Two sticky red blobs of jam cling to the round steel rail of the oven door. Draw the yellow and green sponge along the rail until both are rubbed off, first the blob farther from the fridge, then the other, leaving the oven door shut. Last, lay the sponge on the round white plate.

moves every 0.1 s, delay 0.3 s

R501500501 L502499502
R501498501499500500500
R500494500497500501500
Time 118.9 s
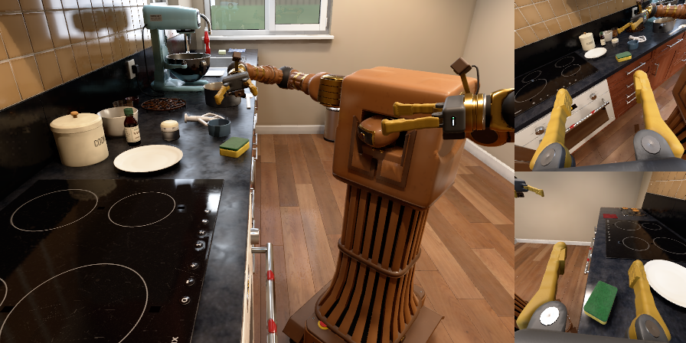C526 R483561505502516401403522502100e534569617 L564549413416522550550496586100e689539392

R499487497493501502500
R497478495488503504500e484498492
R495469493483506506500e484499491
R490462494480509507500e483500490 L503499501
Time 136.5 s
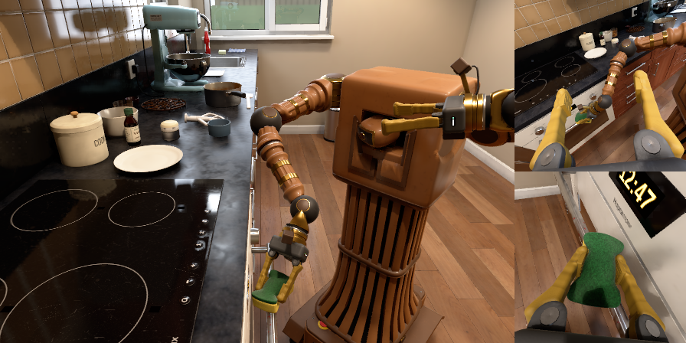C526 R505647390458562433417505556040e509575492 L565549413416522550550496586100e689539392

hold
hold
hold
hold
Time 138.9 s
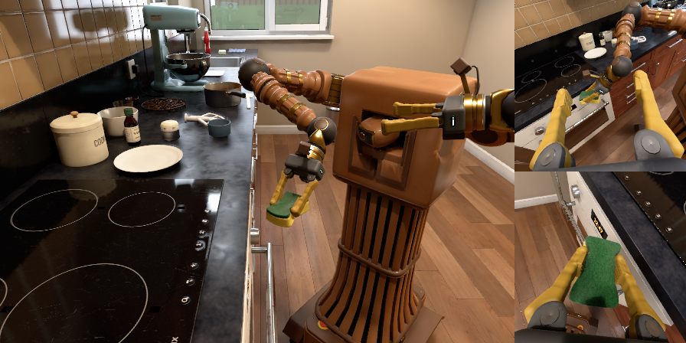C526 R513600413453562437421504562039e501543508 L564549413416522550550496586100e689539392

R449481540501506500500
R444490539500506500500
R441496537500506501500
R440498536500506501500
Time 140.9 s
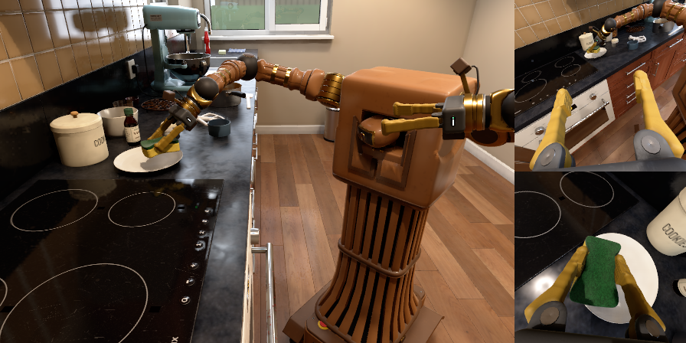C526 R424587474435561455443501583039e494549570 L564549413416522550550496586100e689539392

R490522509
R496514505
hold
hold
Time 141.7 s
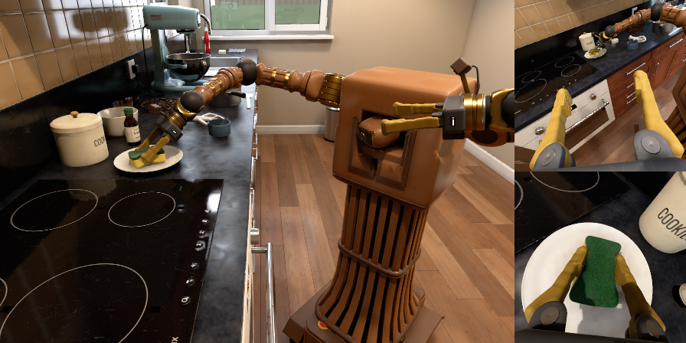C526 R413598480434560455444500583039e493553570 L564549413416522550550496586100e689539392

R503500501
hold
hold
hold
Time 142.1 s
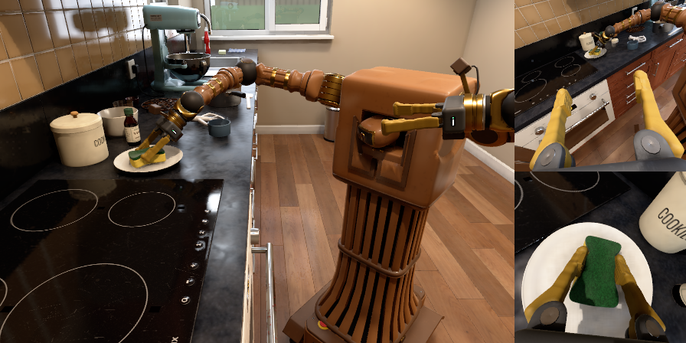C526 R413598480434560455444500583039e493553570 L564549413416522550550496586100e689539392

R502500502500500500540
R502500502500500500540
R502499502500500500540
R502499501500500500533
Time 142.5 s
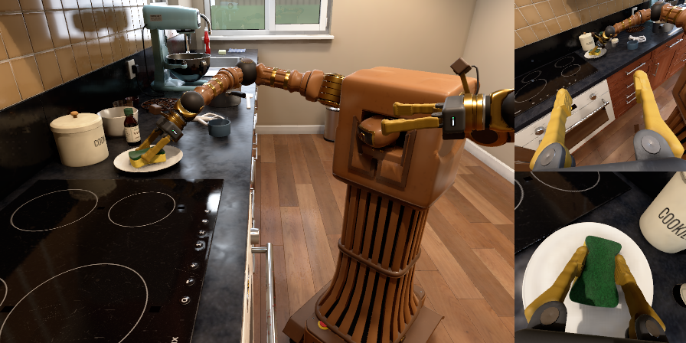C526 R413598480434560455444500583039e493553570 L564549413416522550550496586100e689539392

hold
hold
R502498502
R505489504
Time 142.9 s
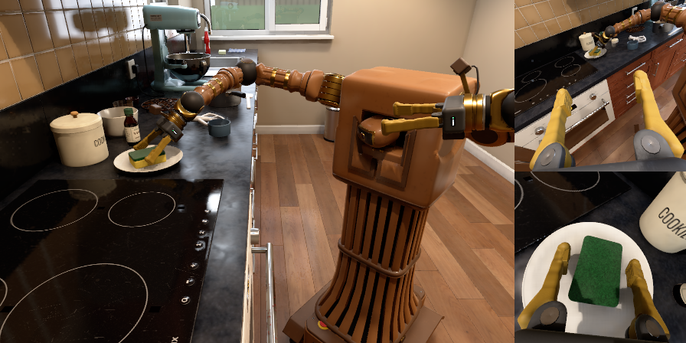C526 R413598480434560455444500583090e493553571 L564549413416522550550496586100e689539392

R508477506500500500510
R513464510
R518455513
R521453515
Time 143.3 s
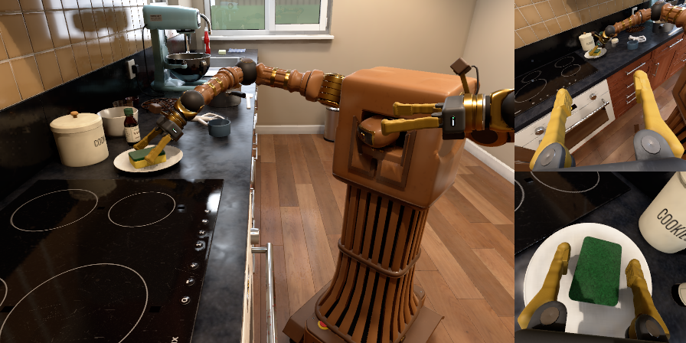C526 R414597480434560455444500583093e494553571 L564549413416522550550496586100e689539392

R523455516
R522462516
R520469514
R514480510
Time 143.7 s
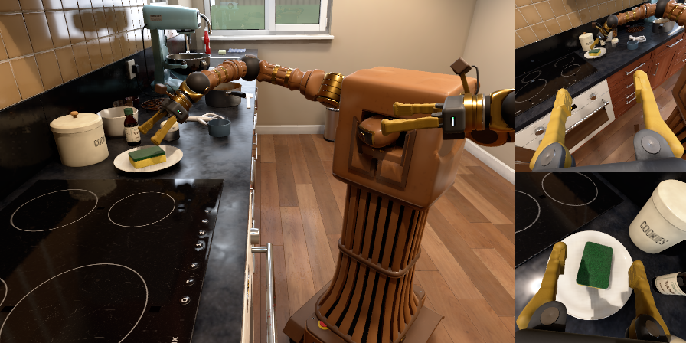C526 R420581485434560455444500583100e497550578 L564549413416522550550496586100e689539392

R508489506
hold
hold
hold
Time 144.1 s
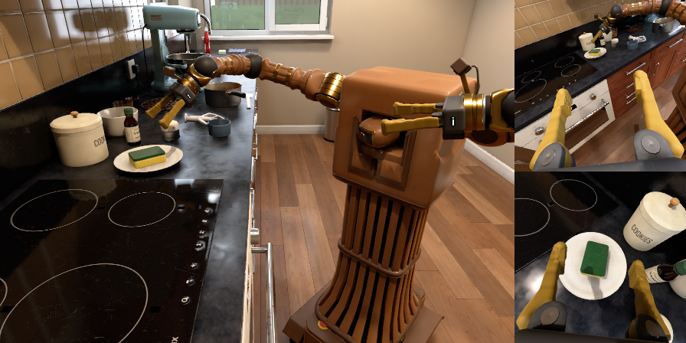C526 R425573488434560455444500583100e499550582 L564549413416522550550496586100e689539392

hold
hold
hold
hold
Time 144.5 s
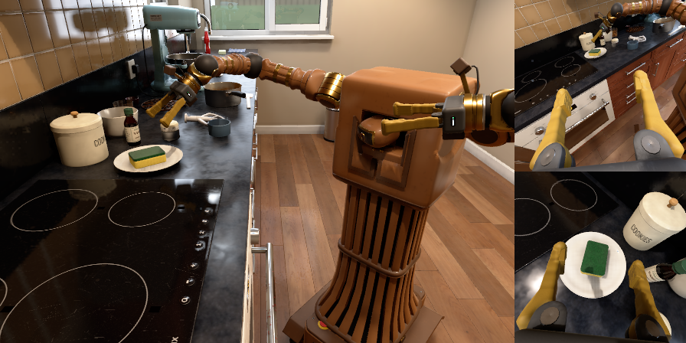C526 R425573488434560455444500583100e499550582 L564549413416522550550496586100e689539392

hold
hold
hold
hold
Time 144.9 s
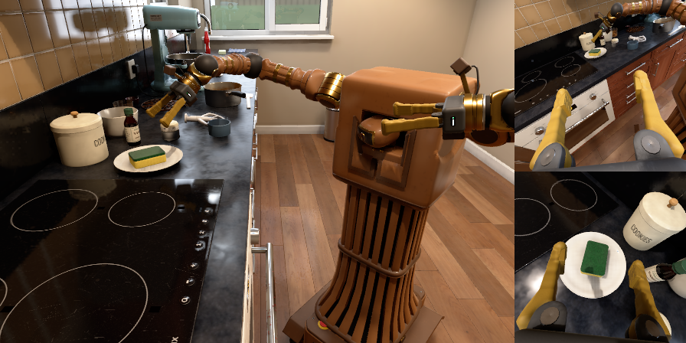C526 R425573488434560455444500583100e499550582 L564549413416522550550496586100e689539392

hold
hold
hold
hold
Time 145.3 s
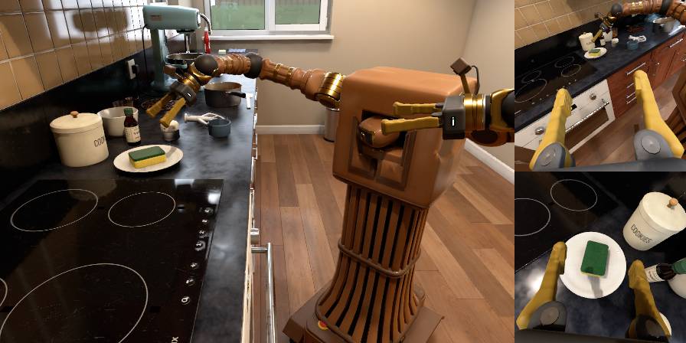C526 R425573488434560455444500583100e499550582 L564549413416522550550496586100e689539392

hold
hold
hold
hold
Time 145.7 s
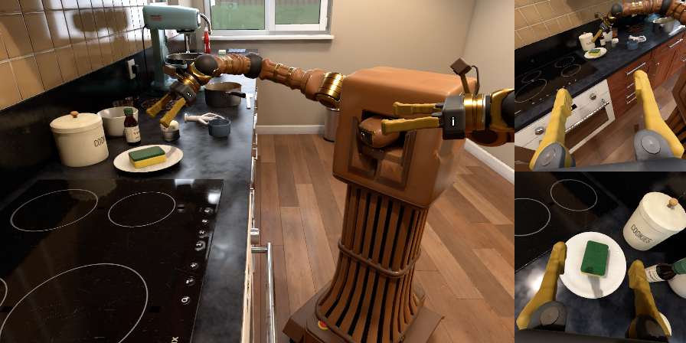C526 R425573488434560455444500583100e499550582 L564549413416522550550496586100e689539392

done
